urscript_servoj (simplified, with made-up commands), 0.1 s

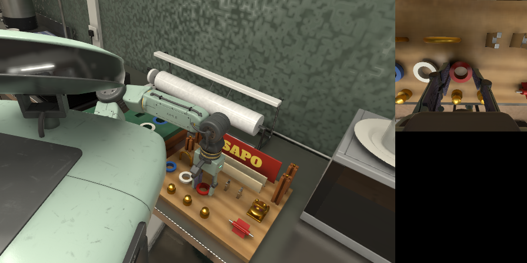R joints -20 108 72 129 -116 -92 -85, 447 -261 47, 0 0 -100, -47 -88 0, 48. Torso joints 617. Base. Camera -147 -266 704, 80 7 -59, 16 -98 11
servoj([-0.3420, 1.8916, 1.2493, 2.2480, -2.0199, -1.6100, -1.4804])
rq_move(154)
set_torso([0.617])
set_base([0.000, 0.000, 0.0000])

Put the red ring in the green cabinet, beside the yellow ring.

servoj([-0.3431, 1.8947, 1.2403, 2.2423, -2.0277, -1.6165, -1.4773])
rq_move(173)
